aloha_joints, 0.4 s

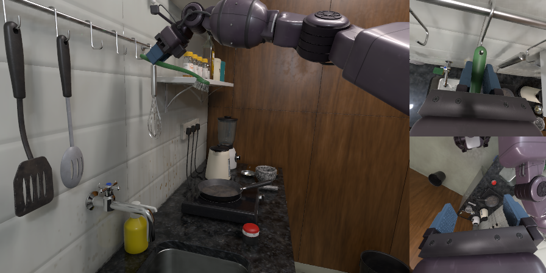R joints 150 40 -80 69 150 -115 77, 316 38 876, 0 0 -100, 0 100 0, 94. L joints 117 23 124 43 -127 -49 -172, 785 532 656, 55 54 -64, 70 -71 0, 24. Torso joints 367. Camera 18 784 568, 85 -49 -20, -49 -87 4
[2.036, 0.394, 2.162, 0.747, -2.220, -0.854, -2.998, 0.25, 2.623, 0.696, -1.404, 1.210, 2.609, -2.014, 1.343, 1.00, 0.367]

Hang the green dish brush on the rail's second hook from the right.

[2.127, 0.343, 2.375, 0.999, -2.401, -0.414, -3.010, 0.00, 2.624, 0.695, -1.404, 1.210, 2.610, -2.013, 1.344, 1.00, 0.367]
